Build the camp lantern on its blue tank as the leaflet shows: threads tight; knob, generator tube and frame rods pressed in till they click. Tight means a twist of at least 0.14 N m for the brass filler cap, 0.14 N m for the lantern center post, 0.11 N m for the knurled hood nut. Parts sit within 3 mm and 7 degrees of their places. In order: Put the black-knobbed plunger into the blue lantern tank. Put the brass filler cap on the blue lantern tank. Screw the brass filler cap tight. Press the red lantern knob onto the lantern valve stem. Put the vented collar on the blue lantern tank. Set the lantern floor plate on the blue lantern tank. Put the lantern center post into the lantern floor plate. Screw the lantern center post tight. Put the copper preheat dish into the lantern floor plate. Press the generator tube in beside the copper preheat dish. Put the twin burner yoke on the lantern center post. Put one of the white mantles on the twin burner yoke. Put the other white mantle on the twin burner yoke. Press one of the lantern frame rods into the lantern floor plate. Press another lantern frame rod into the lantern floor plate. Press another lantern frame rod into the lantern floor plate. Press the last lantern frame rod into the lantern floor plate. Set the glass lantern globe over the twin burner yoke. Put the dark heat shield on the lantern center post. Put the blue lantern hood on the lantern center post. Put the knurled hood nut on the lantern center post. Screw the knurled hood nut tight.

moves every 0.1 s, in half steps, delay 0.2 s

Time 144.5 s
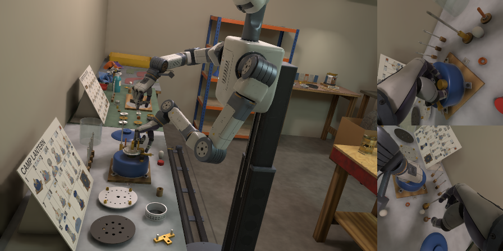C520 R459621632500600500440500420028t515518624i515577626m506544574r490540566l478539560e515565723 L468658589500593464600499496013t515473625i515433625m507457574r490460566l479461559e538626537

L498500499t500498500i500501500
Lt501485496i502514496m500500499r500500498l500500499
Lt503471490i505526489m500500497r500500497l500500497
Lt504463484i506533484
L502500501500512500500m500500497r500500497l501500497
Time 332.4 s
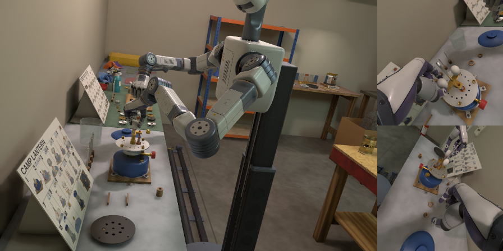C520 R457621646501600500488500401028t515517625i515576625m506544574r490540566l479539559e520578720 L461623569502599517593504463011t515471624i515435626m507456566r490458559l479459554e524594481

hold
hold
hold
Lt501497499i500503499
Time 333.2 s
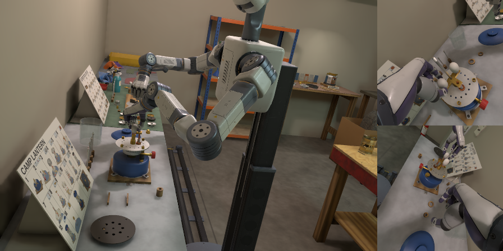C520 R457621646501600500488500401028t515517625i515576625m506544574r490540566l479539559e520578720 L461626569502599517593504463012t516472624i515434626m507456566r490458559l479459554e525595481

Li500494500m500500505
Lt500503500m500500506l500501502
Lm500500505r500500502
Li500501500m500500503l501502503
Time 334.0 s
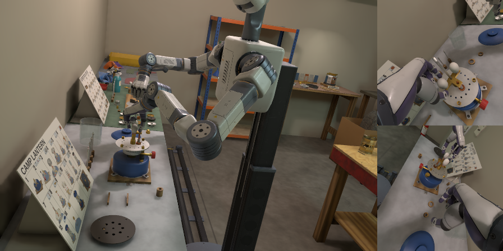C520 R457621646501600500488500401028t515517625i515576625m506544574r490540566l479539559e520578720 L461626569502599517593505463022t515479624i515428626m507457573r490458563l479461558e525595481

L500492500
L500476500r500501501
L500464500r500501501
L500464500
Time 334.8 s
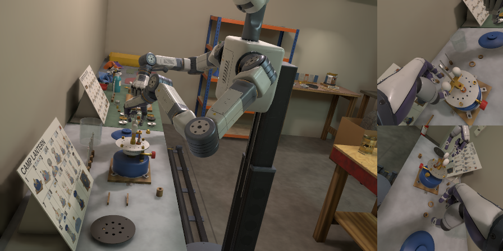C520 R457621646501600500488500401028t515517625i515576625m506544574r490540566l479539559e520578721 L461618569502599517593505463022t515479624i515428626m507457574r490460566l479461559e522592481

hold
L487510483500498500500t500495500i500506500
L470520463501494498500
L449532437503492499500t500495500i500507500
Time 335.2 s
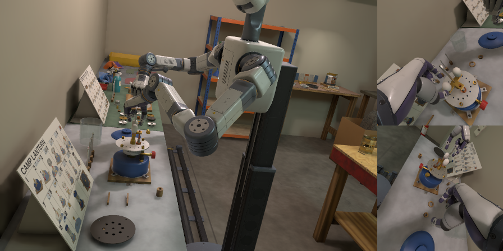C520 R457621646501600500488500401028t515517625i515576625m506544574r490540566l479539559e520578721 L460619568502599516593505463020t515478624i515429626m507457574r490460566l479461559e522591480

L433542423502490501500t500495500
L417550426504486501500i500505499
L406554447504484501500t500494499i500507498m500500497r500500498l500499498
L396556484504486501500t500499500i499500500m500500501r500500501l501500500
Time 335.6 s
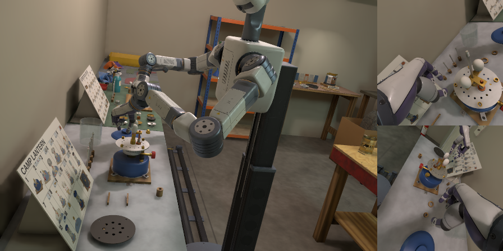C520 R457621646501600500488500401028t515517625i515576625m506544574r490540566l479539559e520578721 L447627554501598518595504470010t515472624i516436626m507457574r490460566l479461559e526591477

L392554521502486501500l500500501
L395550543502486501500
L408546547501488503500i500499500
L440544535
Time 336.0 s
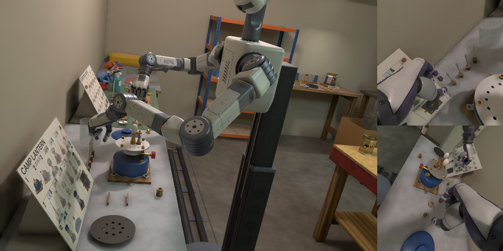C520 R457621646501600500488500401028t515517625i515576625m506544574r490540566l479539559e520578721 L425638555500598521598504480009t515470624i515436626m507457574r490460566l479461560e515595490

L473542518499496502500e482508534
L492526506
hold
hold
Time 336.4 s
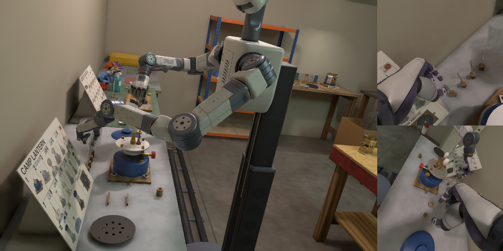C520 R457621646501600500488500401028t515517625i515576625m506544574r490540566l479539559e520578720 L417646560499598521599505484009t515470624i515436626m507457575r490460566l478461560e510597499

hold
hold
hold
L500518500
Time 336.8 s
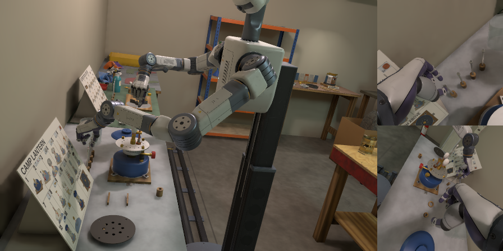C520 R457621646501600500488500401028t515517625i515576625m506544574r490540566l479539559e520578721 L416646560498598521599505484009t515470624i515436626m507457575r490460566l478461560e510597499

L500534500
L502542501
L500538500
L500534500
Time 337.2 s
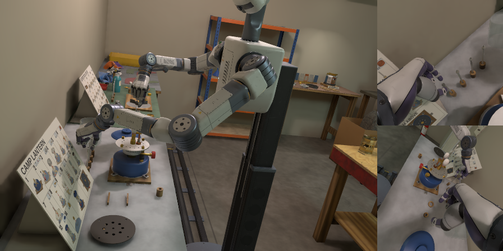C520 R457621646501600500488500401028t515517625i515576625m506544574r490540566l479539559e520578721 L417652560498598521599505484009t515470624i515436626m507457575r490460566l478461560e511598500

L500528500
L502518501
hold
hold
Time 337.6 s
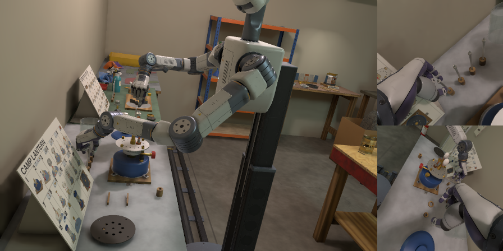C520 R457621646501600500488500401028t515517625i515576625m506544574r490540566l479539559e520578721 L417658560498598521599505484009t515470624i515436626m507457575r490460566l478461560e511600502

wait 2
Lt500495500i501505500
hold
Lt500495500i501506500
Lt500495500i500504500
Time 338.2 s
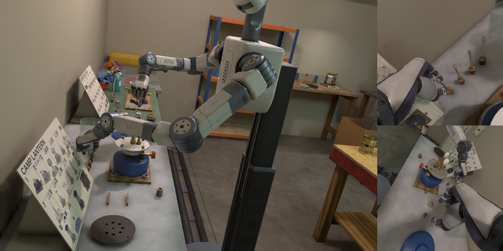C520 R457621646501600500488500401028t515517625i515576625m506544574r490540566l479539559e520578721 L417658560498598521599505484004t515467624i516440626m507457575r490460566l478461560e511600502

Lt500496499i500505499m500500499r500500499l500500499
Lt500498500i500502500
L500496500t500497499i501505499
L500478500t500497499m500500497r500500497l501500498
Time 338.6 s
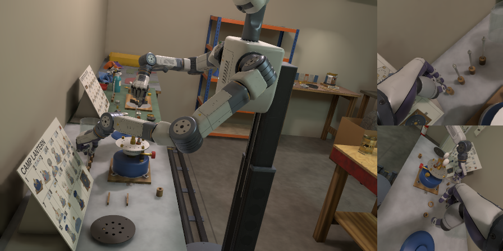C520 R457621646501600500488500401028t515517625i515576625m506544574r490540566l479539559e520578721 L417658560498598521599505484000t515463624i516444625m507457574r490460566l478461559e511600502

L500456500t500496499l501500497
L500436500m500500497r500500497
L506424500502502501500m500500498l500499498
L524412504502510501500t500498499i500502499e500468462
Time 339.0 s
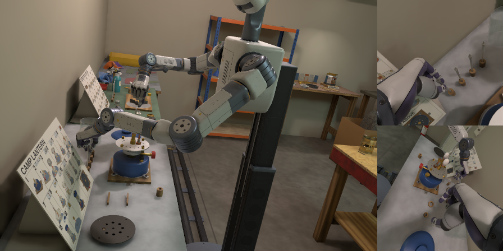C520 R457621646501600500488500401028t515517625i515576625m506544574r490540566l479539559e520578721 L417650560498598521599506484000t515463624i517445626m507457571r491460563l479461557e511598500

L545406504500518500500
L559402507500524500500t500499500i500501500l500500501
L566402510501528498500t500497499i500502499m500500501r499500501
L575406510501530498500t500496499i500504499r499500500
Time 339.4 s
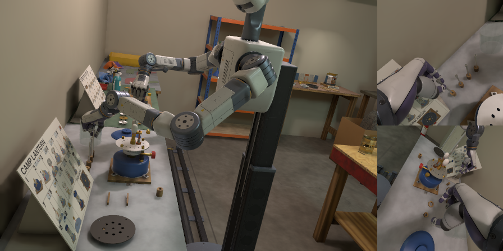C520 R457621646501600500488500401028t515517625i515576625m506544574r490540566l479539559e520578721 L425631561499598521596507474000t515463624i516445625m507457570r491460562l479460556e512592491

L581418510499528497500m500500499l500500499
L589454511501526498500r500499499
L589486513501524498500t501497499
L564518509501518498500i501502499
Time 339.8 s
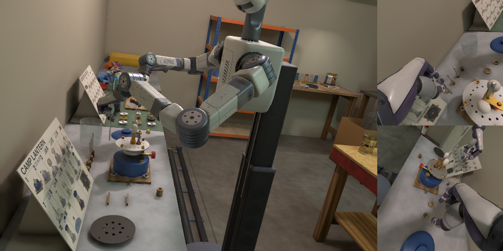C520 R457621646501600500488500401028t515517625i515576625m506544574r490540566l479539559e520578721 L441614563503598521589506455000t515462624i516445626m507457569r490459562l478460556e516586482

L530532504t501498500m500500501l501500500
L508528501i500501500r500500501l501500501
Lt500497499i500503499
Lt500496499
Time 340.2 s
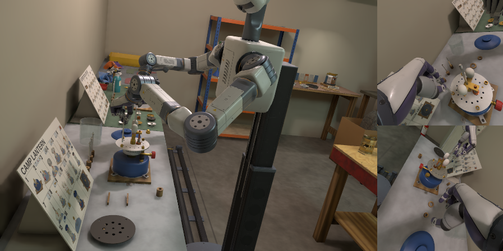C520 R457621646501600500488500401028t515517625i515576625m506544574r490540566l479539559e520578721 L450619564506598521586506449000t516463624i517445625m507457570r490459562l479460556e521588479

Lt500497499r500500499
Lt500498500i500502500
L499498502499500504500r500501500
L501498504499500508500m500500501r500500501
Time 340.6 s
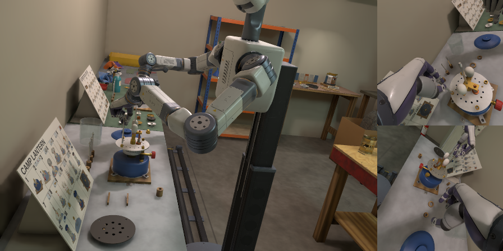C520 R457621646501600500488500401028t515517625i515576625m506544574r490540566l479539559e520578721 L450619564506598521586506448000t516462624i516445626m507457570r490459562l479460556e521588479

Ll500500501
Lt500498499r500500501
Lt500499499i500502499m500500501r500500501
hold
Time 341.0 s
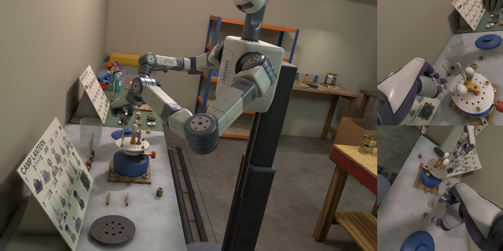C520 R457621646501600500488500401028t515517625i515576625m506544574r490540566l479539559e520578721 L450619564502598520585509448000t516463625i516445626m507457571r490459563l479460557e522589479

Lm500500501r500500501l500501501
L501502498i500501500
L501504498
L501508498m500500501e501496496
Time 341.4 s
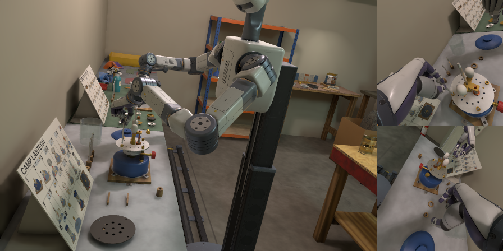C520 R457621646501600500488500401028t515517625i515576625m506544574r490540566l479539559e520578721 L450619564502598520585509448000t515463624i516445626m507457572r490459564l478461558e522589479

L500514500
L500516500t500499500r500500501
L500514500
L500510500
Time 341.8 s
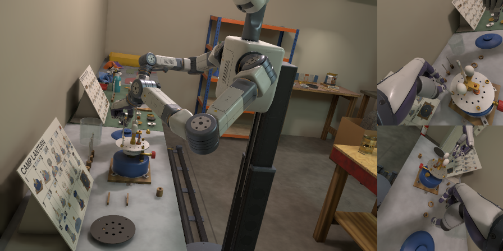C520 R457621646501600500488500401028t515517625i515576625m506544574r490540566l479539559e520578720 L450621564502598521585509448000t516463624i516445626m507457573r490459564l478461558e522589479

hold
hold
hold
L500486500
L500472500
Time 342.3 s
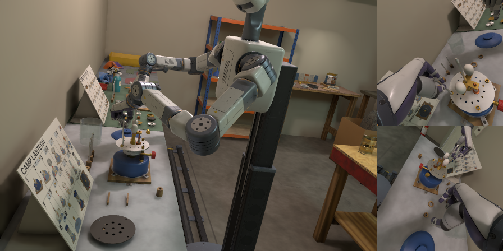C520 R457621646501600500488500401028t515517625i515576625m506544574r490540566l479539559e520578720 L450622564502598521585509448000t516463624i516445626m507457573r490459565l478461558e523590479

L500476500i500500499
Li500498500m499500502r500500501l501500501
hold
hold
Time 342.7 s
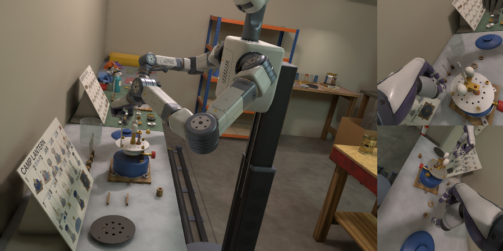C520 R457621646501600500488500401028t515517625i515576625m506544574r490540566l479539559e520578720 L450619564502598520585509449000t516462624i516446625m507457573r490459565l478461558e522588479

hold
hold
hold
hold
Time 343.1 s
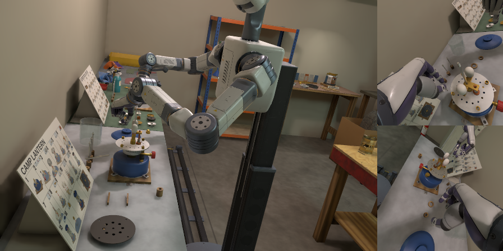C520 R457621646501600500488500401028t515517625i515576625m506544574r490540566l479539559e520578720 L450619564502598520585509448000t516462624i516444626m506457575r490459566l479461559e522588479

hold
hold
hold
hold
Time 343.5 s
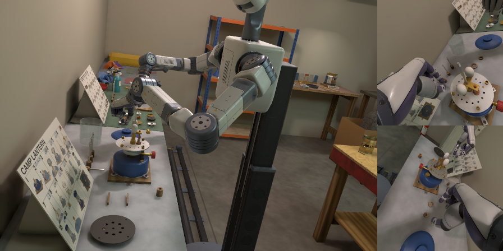C520 R457621646501600500488500401028t515517625i515576625m506544574r490540566l479539559e520578720 L450619564502598520585509448000t516462624i516444626m506457575r490459566l479461559e522588479

hold
hold
hold
hold
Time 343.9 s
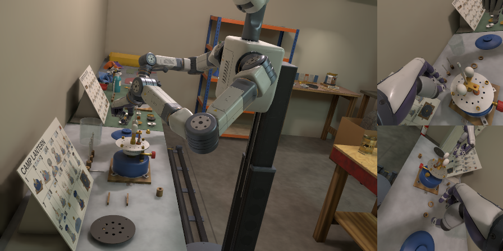C520 R457621646501600500488500401028t515517625i515576625m506544574r490540566l479539559e520578720 L450619564502598521585509448000t516462624i516444626m506457575r490459566l479461559e522588479

hold
hold
L496502501t500501500i500499500
L481514500500492500500t500508500i499492500
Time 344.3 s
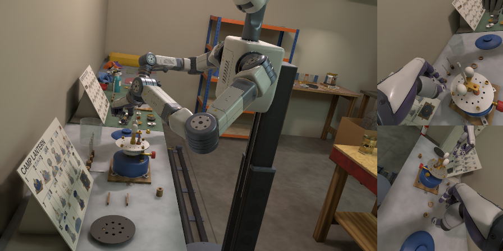C520 R457621646501600500488500401028t515517625i515576625m506544574r490540566l479539559e520578720 L450619564502598521585509448000t516462624i516444626m506457575r490459566l479461559e522588479

L461532502500480500500
L435556504501468498500
L416570506501460498500
L406582504501454498500
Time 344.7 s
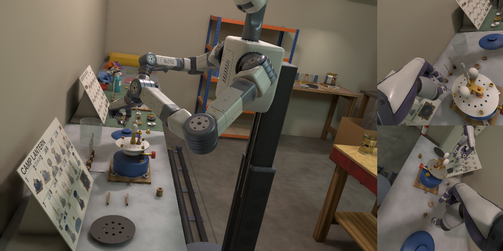C520 R457621646501600500488500401028t515517625i515576625m506544574r490540566l479539559e520578720 L445623564501598521590509456007t515469624i516438626m506456575r490459566l479461559e520592483

L405582506501452498500
L410580506501454498500
L417576508500458500500
L444562511500472500500e477516562
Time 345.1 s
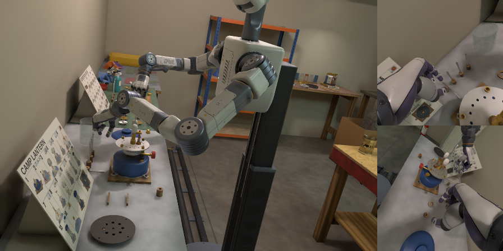C520 R457621646501600500488500401028t515517625i515576625m506544574r490540566l479539559e520578720 L425640566497598521599506487009t516470624i515437626m506456575r490459566l479461559e513600499

L472548514499486502500e487510540
L489526507499494502500
L499508504
L500500500
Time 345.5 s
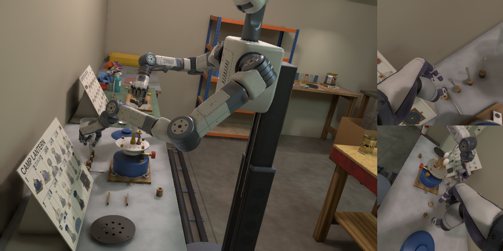C520 R457621646501600500488500401028t515517625i515576625m506544574r490540566l479539559e520578721 L415652568494598521600505504009t516470624i515437626m506456575r490459566l479461559e510602509

hold
hold
hold
hold
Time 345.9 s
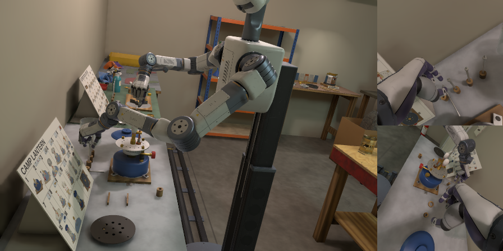C520 R457621646501600500488500401028t515517625i515576625m506544574r490540566l479539559e520578721 L415652568493598521600506505009t516470624i515437626m506456575r490459566l479461559e510602509

L498500499
hold
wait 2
L500510513
L501522523
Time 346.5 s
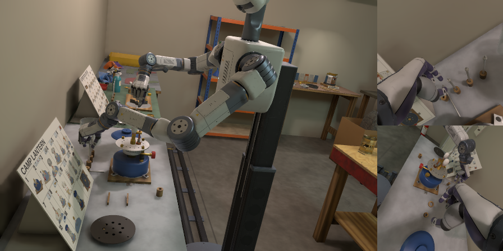C520 R457621646501600500488500401028t515517625i515576625m506544574r490540566l479539559e520578721 L415652568493598521600506505009t516470624i515437626m506456575r490459566l479461559e510602509

L499528527
L499524523
L497514514
hold
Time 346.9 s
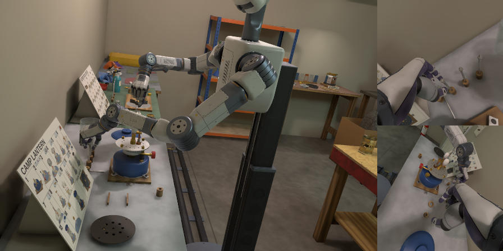C520 R457621646501600500488500401028t515517625i515576625m506544574r490540566l479539559e520578721 L415657573493598521600506505009t516470624i515437626m506456575r490459566l479461559e509604514

hold
hold
hold
Lt499495500i500506500
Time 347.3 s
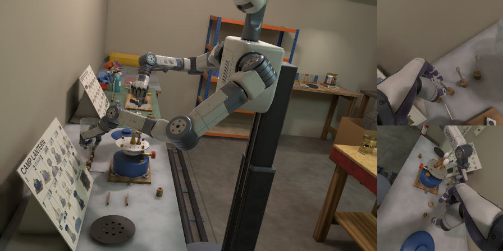C520 R457621646501600500488500401028t515517625i515576625m506544574r490540566l479539559e520578721 L414657573493598521600506505009t516470624i515437626m506456575r490459566l479461559e509604515

hold
Li501506500
Lt500496500
Lt501498500i501504499m500500499
Lt501496499i501506498m500500497r500500498l500499498
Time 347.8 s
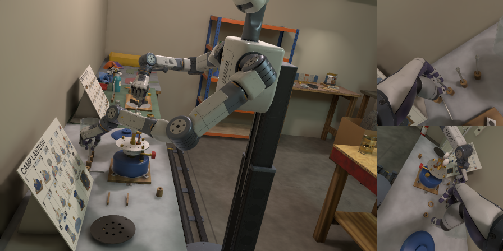C520 R457621646501600500488500401028t515517625i515576625m506544574r490540566l479539559e520578721 L414657573493598521600506505001t515465624i516443626m506457575r490459566l479461559e509604515

L500496500t500499499i500502499m500500499r500501500l500500501
L502478501t500497499i500504499m500500498r500500498l500500499
L500454500i500503499m500500498r500500498l500500498
L503432499500502500500m501500497r500500497
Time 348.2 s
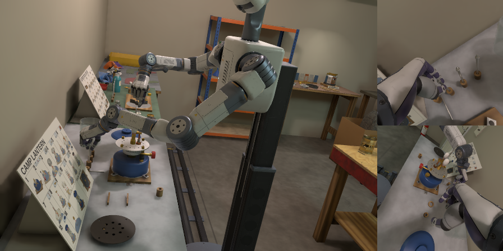C520 R457621646501600500488500401028t515517625i515576625m506544574r490540566l479539559e520578721 L415657573493598521600506505000t515464624i517445625m506457573r490460565l479461559e509604514

L509420499500506500500m501500497r500500497
L527410494500516500500t500496499r500499498l500499498e495472452
L547406486500526500500m500500498
L561404480500536500500
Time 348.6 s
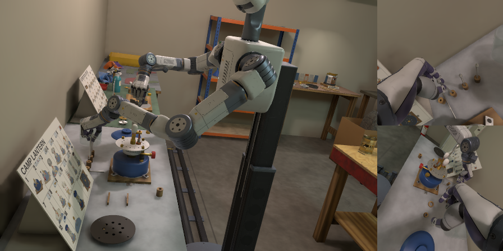C520 R457621646501600500488500401028t515517625i515576625m506544574r490540566l479539559e520578721 L416642573494598521600506502000t515464624i516446625m507456570r490460562l479461556e508600508

L572402480501542498500
L578410480499544497500
L585420478501544498500
L592454476501542498500
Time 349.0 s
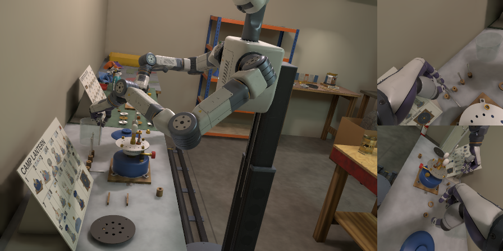C520 R457621646501600500488500401028t515517625i515576625m506544574r490540566l479539559e520578721 L429622569499598522597507476000t515463624i516446625m507456568r490459561l478460555e511593493

L590486475501536498500
L565518484501524498500
L532532492501514498500
L509528499
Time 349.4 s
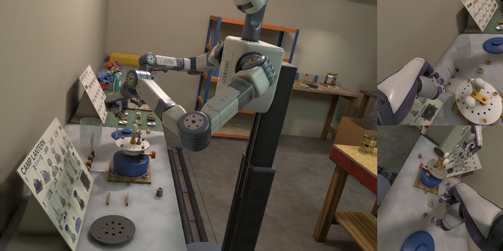C520 R457621646501600500488500401028t515517625i515576625m506544574r490540566l479539559e520578721 L448615565504598520587506451000t515463624i516446625m507456568r490459561l478460555e520590481

hold
hold
hold
hold
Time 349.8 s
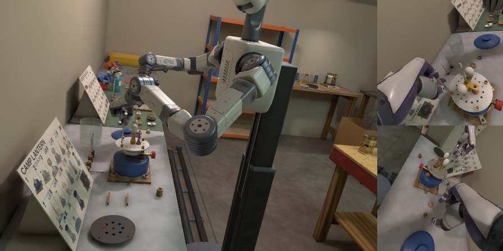C520 R457621646501600500488500401028t515517625i515576625m506544574r490540566l479539559e520578721 L450619564506598520585506448000t515463624i516446625m507456568r490459561l478460555e521591481

hold
L499502502499500497500
L497504501
L497508501
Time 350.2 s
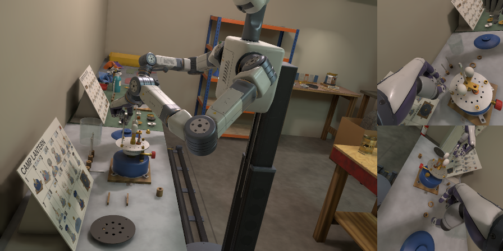C520 R457621646501600500488500401028t515517625i515576625m506544574r490540566l479539559e520578721 L450619564506598520585506448000t515463624i516446625m507456568r490459561l478460555e521591481

L500514500
L503516499
L501514498e503498497
L500508500
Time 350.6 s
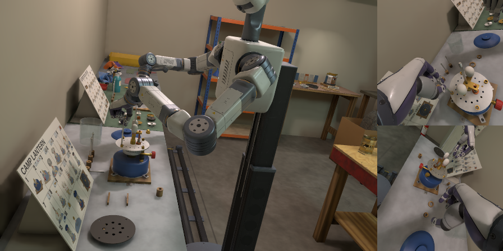C520 R457621646501600500488500401028t515517625i515576625m506544574r490540566l479539559e520578721 L450621564507598520585504448000t515463624i516446625m507456568r490459561l478460555e521592481

hold
hold
L500500500
Lt501498500i501502500
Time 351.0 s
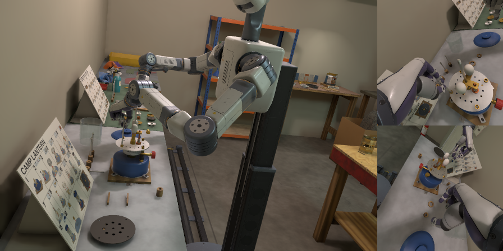C520 R457621646501600500488500401028t515517625i515576625m506544574r490540566l479539559e520578721 L450622564507598520585504448000t515463624i516446625m507456568r490459561l478460555e521591481

Lt500499500i500501500
Lt500501500i500499500
Lt500503500i499497500
Lt500504500i499496500
hold
